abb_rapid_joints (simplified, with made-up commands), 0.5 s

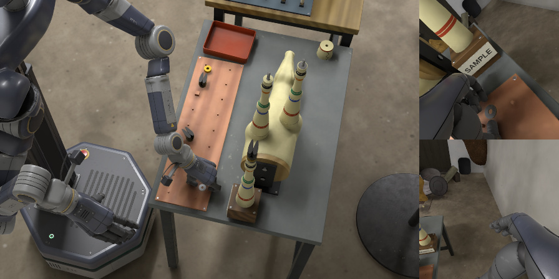R joints 99 42 -48 132 67 -100 41, 351 -337 442, 25 43 -87, 87 -50 0, 96, tips 15 -12 123, 21 106 124, 4 106 125, -13 107 122, -28 104 102. L joints -1 39 -94 48 3 -45 90, 486 -33 -4, 0 0 -100, -100 7 0, 20, tips 16 -22 106, 17 -71 108, 6 -44 74, -9 -40 66, -21 -39 59. Torso joints 679. Base. Camera 685 -826 1847, -11 46 -88, 97 25 1
T_ROB_R: MoveAbsJ [99.4,42.3,-47.8,132.4,67.1,-100.3,41.4], v10, fine, tool0;
T_ROB_R: g_MoveTo 96.0;
T_ROB_R: Set_thumb [14.9,-12.0,123.1];
T_ROB_R: Set_index [21.1,105.6,124.2];
T_ROB_R: Set_middle [3.9,106.3,125.3];
T_ROB_R: Set_ring [-12.5,106.7,121.6];
T_ROB_R: Set_little [-28.1,104.4,102.2];
T_ROB_L: MoveAbsJ [-0.6,39.0,-94.0,47.8,2.5,-45.5,89.8], v10, fine, tool0;
T_ROB_L: g_MoveTo 20.2;
T_ROB_L: Set_thumb [16.5,-22.2,106.5];
T_ROB_L: Set_index [16.8,-71.2,107.5];
T_ROB_L: Set_middle [6.3,-43.7,74.1];
T_ROB_L: Set_ring [-9.5,-40.0,65.6];
T_ROB_L: Set_little [-21.0,-39.1,59.3];
Set_torso [679.2];
Set_base [0.0,0.0,0.0];

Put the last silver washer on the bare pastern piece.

T_ROB_L: g_MoveTo 10.1;
T_ROB_L: Set_thumb [17.1,-27.8,106.5];
T_ROB_L: Set_index [17.7,-61.6,107.5];
T_ROB_L: Set_middle [6.3,-43.2,73.9];
T_ROB_L: Set_ring [-9.5,-40.0,65.1];
T_ROB_L: Set_little [-21.3,-39.5,59.0];
